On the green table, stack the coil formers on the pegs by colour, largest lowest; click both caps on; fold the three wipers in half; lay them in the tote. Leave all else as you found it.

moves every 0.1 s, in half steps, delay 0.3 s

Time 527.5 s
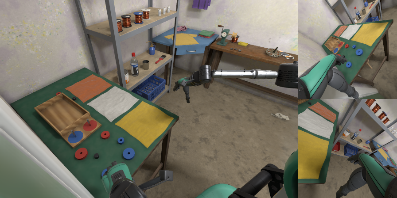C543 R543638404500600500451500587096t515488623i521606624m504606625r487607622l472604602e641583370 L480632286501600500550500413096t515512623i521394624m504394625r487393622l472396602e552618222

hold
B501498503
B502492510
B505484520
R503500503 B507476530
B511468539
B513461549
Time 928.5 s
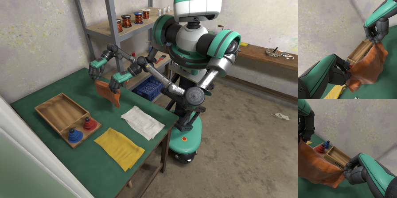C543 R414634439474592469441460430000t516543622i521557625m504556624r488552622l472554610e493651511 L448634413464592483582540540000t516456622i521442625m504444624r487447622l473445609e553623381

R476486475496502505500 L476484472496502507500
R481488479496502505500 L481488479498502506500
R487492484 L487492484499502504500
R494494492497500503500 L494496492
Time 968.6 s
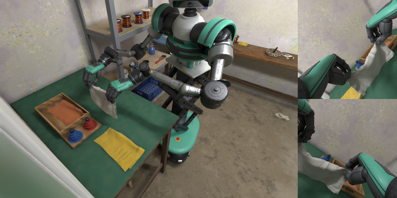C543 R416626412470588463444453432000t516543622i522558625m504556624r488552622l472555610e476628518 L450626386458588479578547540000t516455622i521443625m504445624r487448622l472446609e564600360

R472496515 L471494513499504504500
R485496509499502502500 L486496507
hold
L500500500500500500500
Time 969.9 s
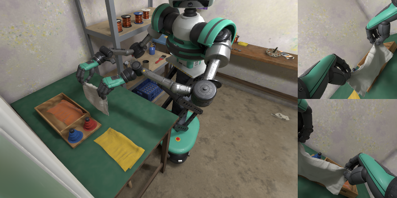C543 R405625417465586462443448436000t516543622i522558625m504556624r488552622l472555610e474626521 L439625390453586479578552535000t516455622i521443625m504445624r487448622l472446609e555602365

hold
Re508508491
Re524522474 Le498492496
Re537532458
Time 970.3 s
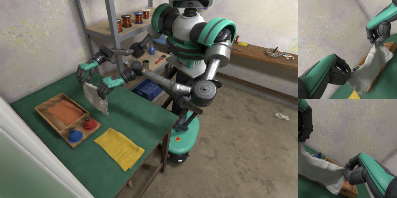C543 R405625417465586462443448436000t516543622i522558625m504556624r488552622l472555610e474626521 L439625390453586479578552535000t516455622i521443625m504445624r487448622l472446609e555602364

Re545532449
Re547528446
Re548524441
Re542518446
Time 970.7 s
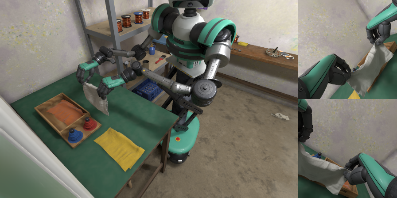C543 R405625417466586461443448436000t516543622i522558625m504556624r488552622l472555610e478630517 L439625390453586479578552535000t516455622i521443625m504445624r487448622l472446609e555601364

R500502500
R500500500
hold
hold
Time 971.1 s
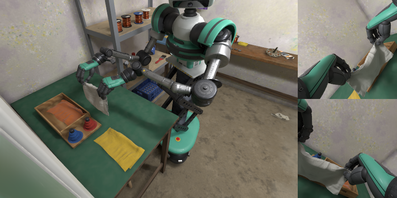C543 R405625417466586461443448436000t516543622i522558625m504556624r488552622l472555610e487635506 L439625390453586479578552535000t516455622i521443625m504445624r487448622l472446609e555601364

hold
hold
R490498502 L490498502499500502500
R478496505499500502500e483492512 L478496505
R463494511495502503500e471486520 L463494511499502504500
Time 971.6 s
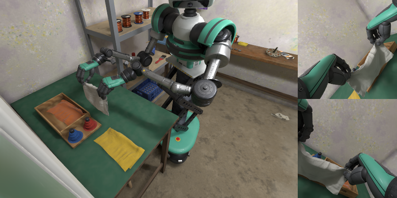C543 R405625417465586462443448436000t516543622i522558625m504556624r488552622l472555610e488635505 L439625390453586479578552535000t516455622i521443625m504445624r487448622l472446609e555601364

R453492513493502505500e469484519 L453494513498504506500
R447490514493504505500 L447494514496504507500
R446490512493504505500 L449492512496502507500
R447492508495502506500 L450492508496502507500
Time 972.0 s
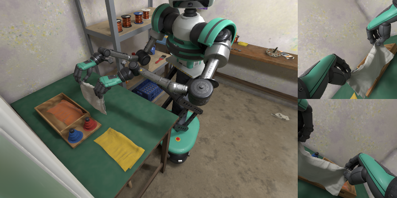C543 R400624418464584460443446438000t516543622i522558625m504556624r488552622l472555610e485633507 L434624392451584479577554534000t516455622i521443625m504445624r487448622l472446609e552601366

R448494504495502506500 L449492502496502507500
R450494495495502506500 L448494494496504507500
R450496485493502505500 L450496485498504509500
R451496480493502505500 L451496478498502509500e475492518
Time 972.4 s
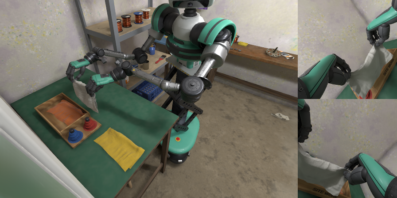C543 R389622420460581458445442441000t516543622i522558625m504556624r488552622l472555610e480630508 L423623394447582477575558531000t516455622i521443625m504445624r487448622l472446609e544601371

R451498480495502506500 L451496478496502507500e473490520
R451498480495502506500 L451496480496502507500e472490521
R451498480495502506500 L453496482496502507500
R460496485 L462498484496502507500
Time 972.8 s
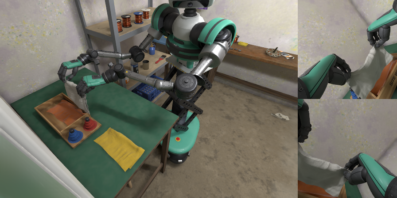C543 R378621417457578455446437444000t517543622i522558625m504556624r488552622l472555610e474625504 L412622391442578477573562529000t516455622i521443625m504445624r487448622l472446609e538600375

R472496490496500505500 L472498487498502506500
R487498494 L485498493
L496496499
hold
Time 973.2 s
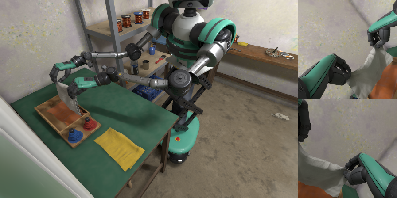C543 R369621413454575453447434446000t517544622i522558625m504556624r488552622l472555610e469619500 L403621387438575476570566526000t516455622i521443625m504445624r487448622l472446609e533599380

hold
hold
hold
hold
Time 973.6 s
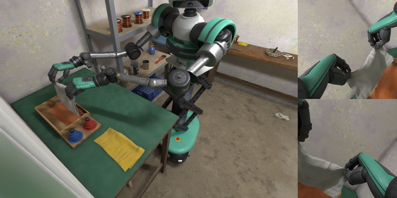C543 R368621413453574452448433447000t517544622i522558625m504556624r488552622l472555610e468617500 L402621387437574476570567526000t516455622i521443625m504445624r487448622l472446609e532599381

hold
hold
hold
hold
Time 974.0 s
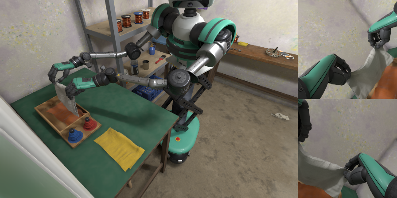C543 R368621413453574452448433447000t517544622i522558625m504556624r488552622l472555610e468617500 L402621387437574476570567526000t516455622i521443625m504445624r487448622l472446609e532599381

hold
hold
hold
hold
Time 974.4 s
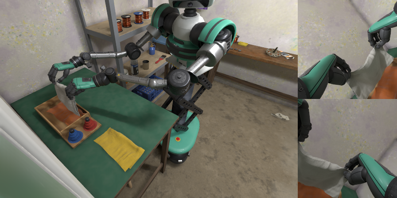C543 R368621413453574452448433447000t517544622i522558625m504556624r488552622l472555610e468617500 L402621387437574476570567526000t516455622i521443625m504445624r487448622l472446609e532599381

hold
hold
L500498500
R500498500 L500496500
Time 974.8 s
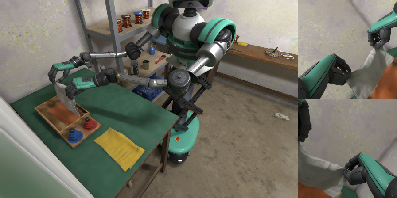C543 R368621413453574452448433447000t517544622i522558625m504556624r488552622l472555610e468617500 L402621387437574476570567526000t516455622i521443625m504445624r487448622l472446609e532599381

R500496500e500508497 Le498502496
Re498516496 Le499508492
Re495524496 L500500500e497514487
Re494526498 L500496500e497518487
R500496500e491532498 Le497522485
Re490536497 Le494524482
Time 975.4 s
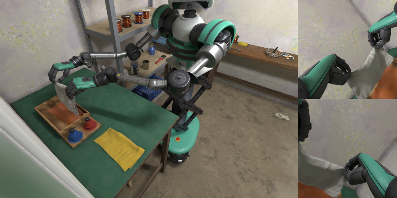C543 R368621413453574452448433447000t517544622i522558625m504556624r488552622l472555610e468618499 L402621387438574476570567526000t516455622i521443625m504445624r487448622l472446609e531599380

Re488540495 L500496500e492526481
R500494500e487542494 Le492528481
Re485542493 Le491530480
Re484544492 L500496503e490532481
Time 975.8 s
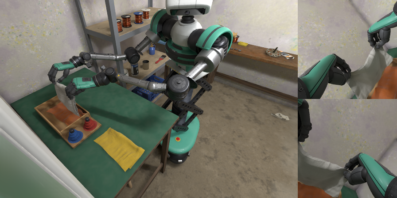C543 R368621413453574452448433447000t517544622i522558625m504556624r488552622l472555610e466625499 L402621387438574476570567526000t516455622i521443625m504445624r487448622l472446609e531604377

Re482544490 Le490532481
Re481542492 Le490532481
R500498500e479540491 Le488532483
Re479540491 Le488532483
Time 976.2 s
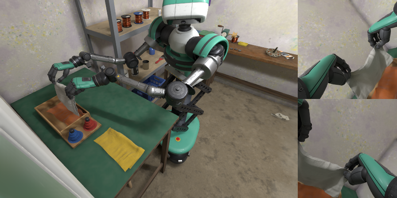C543 R368621413453574452448433447000t517544622i522558625m504556624r488552622l472555610e463634497 L402621387438574476570567526000t516455622i521443625m504445624r487448622l472446609e529610373

R500498500e478540489 Le486534483
Re476540488 L500498500e486534483
Re478538489 Le486532486
R501500498e482530490 L500500500e487526487
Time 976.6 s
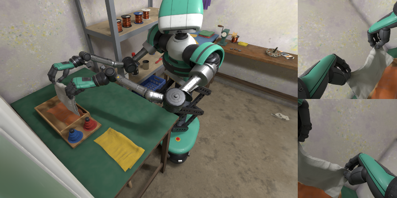C543 R368621413453574452448433447000t517544622i522558625m504556624r488552622l472555610e459642496 L402621387438574476570567526000t516455622i521443625m504445624r487448622l472446609e527616370

Re485524493 Le490520490
Re489518494 Le494516492
R502502501 L502502501
Re495508496 Le497508497
